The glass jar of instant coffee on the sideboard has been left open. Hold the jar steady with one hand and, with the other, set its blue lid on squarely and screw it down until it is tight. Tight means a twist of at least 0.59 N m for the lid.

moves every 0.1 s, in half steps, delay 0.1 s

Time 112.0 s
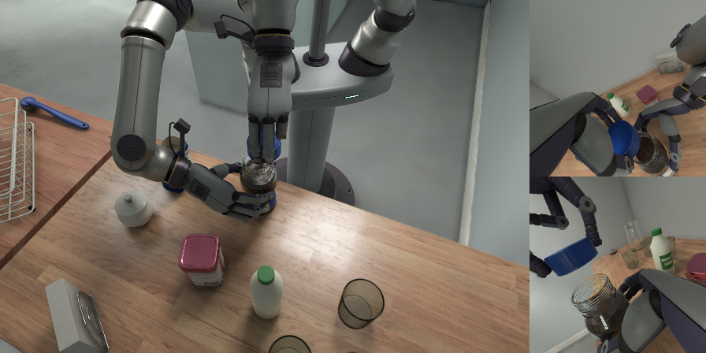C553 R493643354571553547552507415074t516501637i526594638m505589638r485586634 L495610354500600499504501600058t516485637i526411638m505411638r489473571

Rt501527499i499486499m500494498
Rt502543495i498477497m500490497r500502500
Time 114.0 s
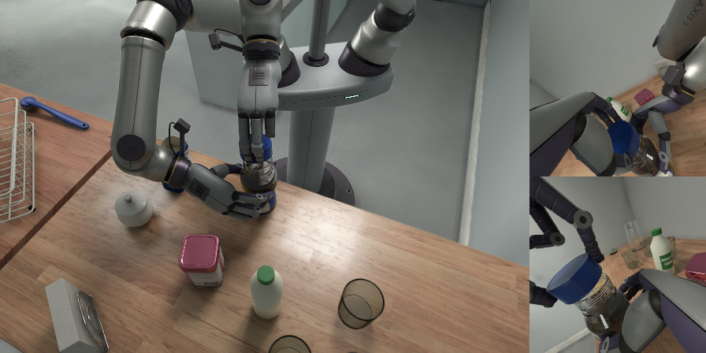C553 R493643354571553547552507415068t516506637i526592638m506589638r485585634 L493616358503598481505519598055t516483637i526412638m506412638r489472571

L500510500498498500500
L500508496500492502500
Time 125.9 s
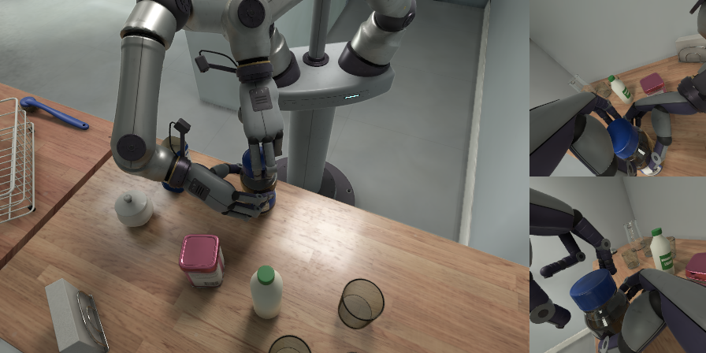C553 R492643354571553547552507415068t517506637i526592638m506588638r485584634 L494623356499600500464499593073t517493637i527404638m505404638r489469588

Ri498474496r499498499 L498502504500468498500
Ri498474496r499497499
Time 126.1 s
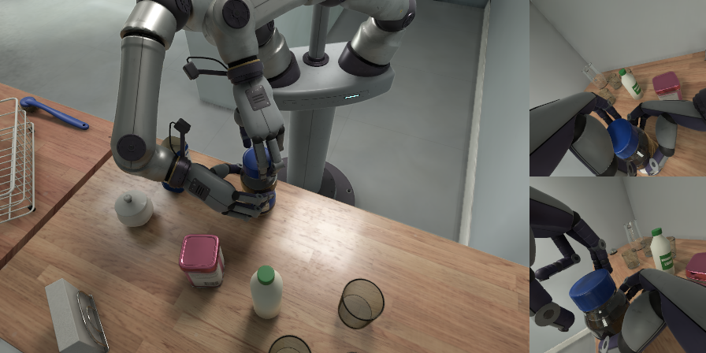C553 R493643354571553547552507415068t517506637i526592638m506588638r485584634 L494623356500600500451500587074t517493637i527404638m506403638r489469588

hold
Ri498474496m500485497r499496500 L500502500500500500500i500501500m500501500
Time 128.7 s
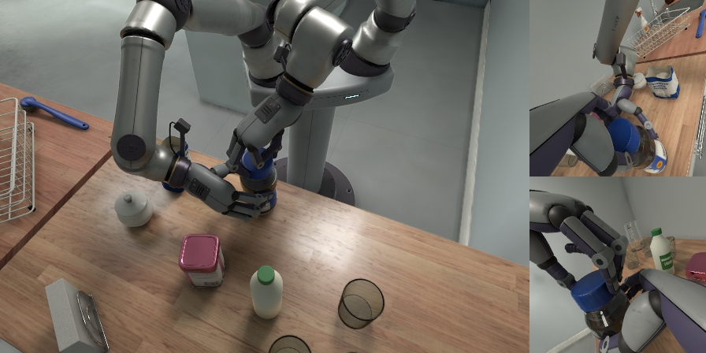C553 R493643354571553547552506415068t517507637i526592638m506588638r485584633 L495623354500600499589500546056t520481637i526409638m505410637r489472572

L498506502502550500500
Ri499474496r499497500 L500506504502534500500
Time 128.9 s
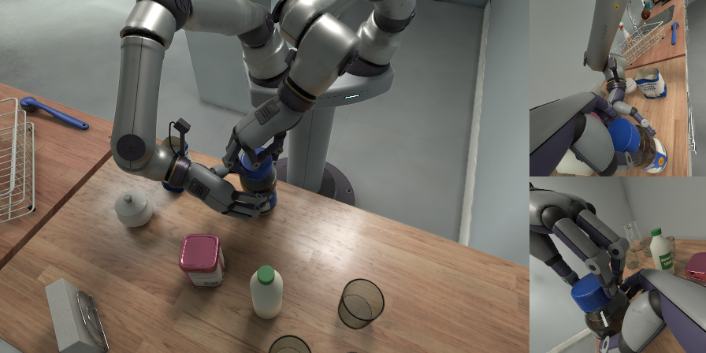C553 R493643354571553547551506414068t517506637i526592638m506588638r485583634 L495623354500600499596500530056t521482637i526409638m505410637r489472571

Ri499474496r499499500
Ri499474496r499500500
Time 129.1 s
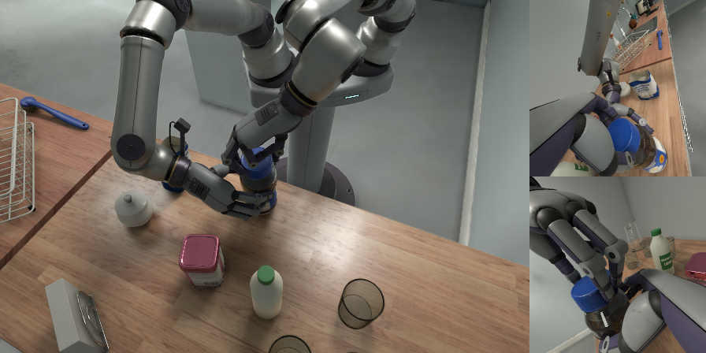C553 R493643354571553546551506414068t516506637i526592638m505588638r485583634 L495623354499600499597501525056t521482637i526409638m505411637r489472571

Ri499474496r499499500 Lt498459486m500519495
Ri499474496r499498500 L500500500500500500500
Ri499474496r499497500
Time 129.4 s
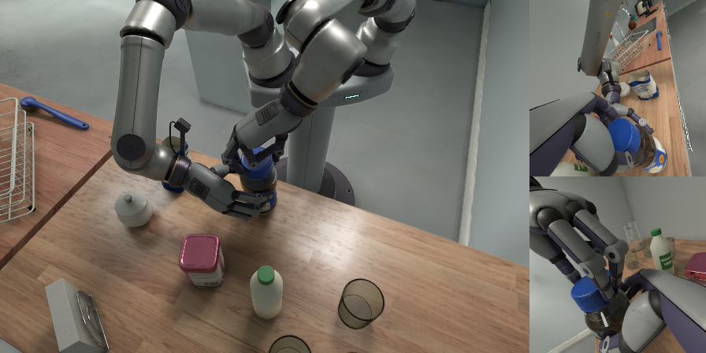C553 R493643354571553546551506414068t516507637i526592638m506588638r485584634 L495623354499600499597501525056t521481637i526408638m505410637r489472571

Ri499473496r499497500
Ri499473496r499499500
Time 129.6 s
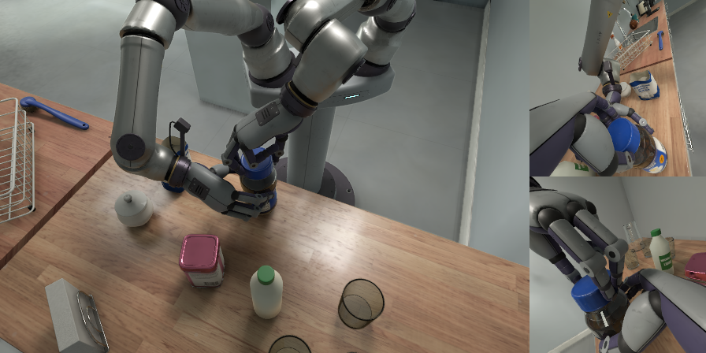C553 R493643354571553546551506414068t516507637i526592638m506588638r485584634 L495623354499600499597501526056t520481637i526408638m505410637r489472571

Ri499474496r499500500 Lt498462489i499523497
Ri499474496r499500500 L500502504t498481496i499511499m500509498
Ri499474496r499498500 L500504506502504498500t500500499i500499500m500499500
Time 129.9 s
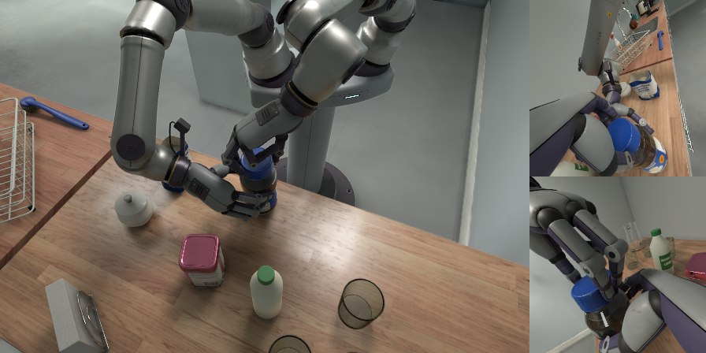C553 R493643354571553546551506414068t516507637i526592638m505588638r485584634 L495623354499600499597501526056t521482637i526408638m505410637r489472571

Ri499474496r499497499 Lt500501500
Ri499474496r499497499 L500504504t500501500i500498500m500498500
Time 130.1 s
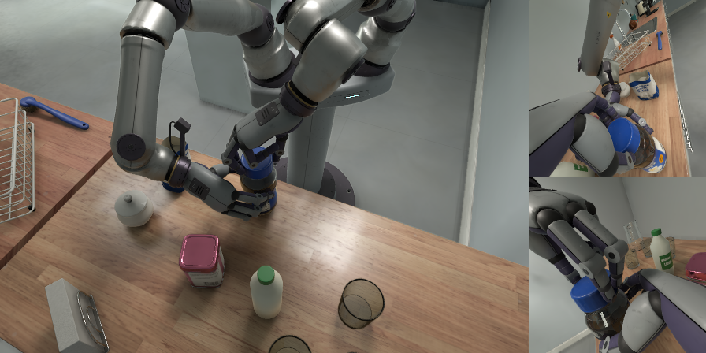C553 R493643354571553546551506414068t516507637i526592638m506589638r485584634 L495623354499600500597501525060t521483636i526406638m506409637r489472571

Ri499474496r499498500 L502504504500500498500t499501500i500498500m500498500
Ri499474496r499496500 Lt499502500i500497500m500497500
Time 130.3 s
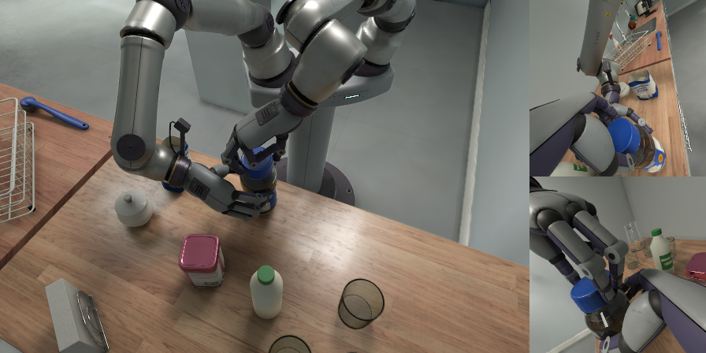C553 R493643354571553547552506415067t515507637i526592638m505589638r485584634 L495624355500600500597500525061t521484637i526405638m506408637r489472571

Ri499474496r499496500 L500500502t498511500i501492500m500491500r500500508
Ri499474496r499497500 Lt497510500i501493500m500490500r500499512
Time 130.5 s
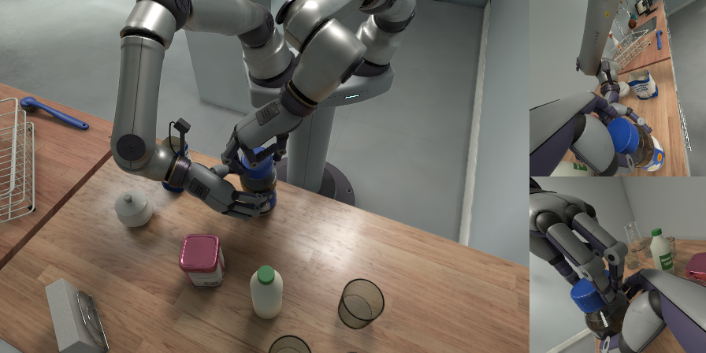C553 R493643354571553547552506415067t516507637i526592638m506589638r485584634 L495624355500600500597500525067t520487637i527403638m505405637r489472572

Ri499474496r499499500 L502498500500488500500t497507500i500497500m500492501r500499512
Ri499474496r499499500 L502498500500470500500i500502500m500500501r500498510
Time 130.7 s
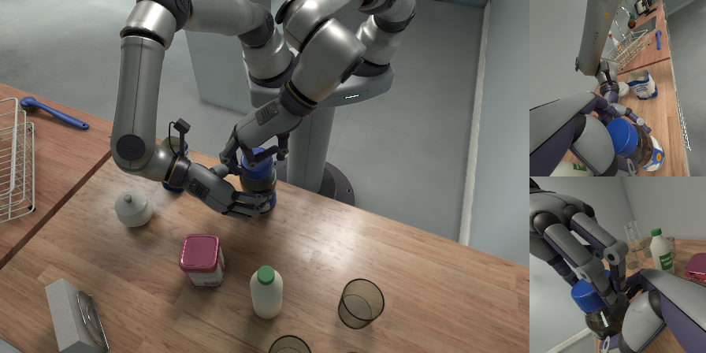C553 R492643354571553547552506415067t516507637i526592638m506589638r485584634 L495624355500600500596500528079t518493637i527398638m506398637r489471581

Rt505542492i499474496m500484496r499498499 L500498502500452500500t498500500i500504500m500504500r500498506
Ri499473496r499497499 L500500502500434500500i500505500m500506500r500498504
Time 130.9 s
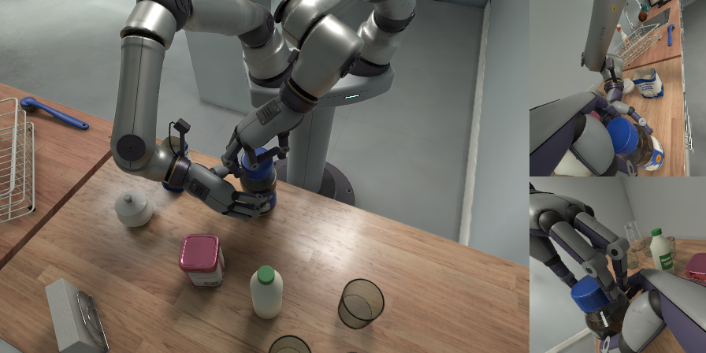C553 R493643354571553547552507415067t516507637i526592638m505589638r485584634 L495624355500600501589499545077t517494637i527401638m505400638r489470586

Ri499474496r499496499 L500498502498428500500r500499502
Ri499474496r499496500 L498498502498430500500m500503500
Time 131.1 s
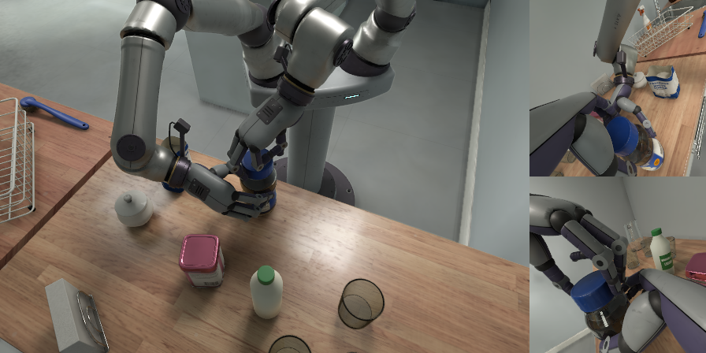C553 R493643354571553547552507415067t516507637i526592638m505589638r485584633 L496624355500600501574499568074t517493637i527403638m506403638r489469587

Ri499473496r499496500 L496498502498434500500
Ri499473496r499497500 L496498502498434500500
